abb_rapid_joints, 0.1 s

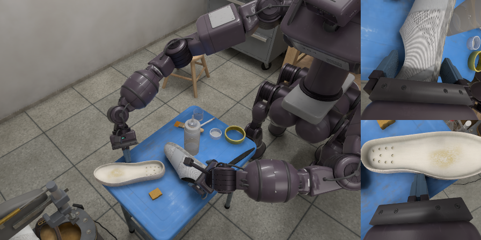R joints 97 60 -54 44 -62 55 -76, 929 -353 25, 30 56 -77, 88 -47 0, 0. L joints 102 30 -52 64 -92 67 -40, 801 -86 47, -18 -61 -78, -96 -5 26, 94. Torso joints 8. Camera 1227 223 894, -49 -48 -73, -70 72 0
T_ROB_R: MoveAbsJ [96.7,60.0,-54.0,44.3,-62.1,54.5,-76.0], vmax, fine, tool0;
T_ROB_R: g_MoveTo 0.0;
T_ROB_L: MoveAbsJ [102.1,30.0,-51.7,63.9,-92.1,67.3,-40.2], vmax, fine, tool0;
T_ROB_L: g_MoveTo 94.0;
Set_torso [7.6];

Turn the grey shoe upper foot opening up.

T_ROB_R: MoveAbsJ [97.2,58.1,-54.0,41.4,-62.1,54.8,-77.4], vmax, fine, tool0;
T_ROB_R: g_MoveTo 0.2;
T_ROB_L: MoveAbsJ [102.1,29.4,-51.8,62.8,-92.1,67.0,-40.8], vmax, fine, tool0;
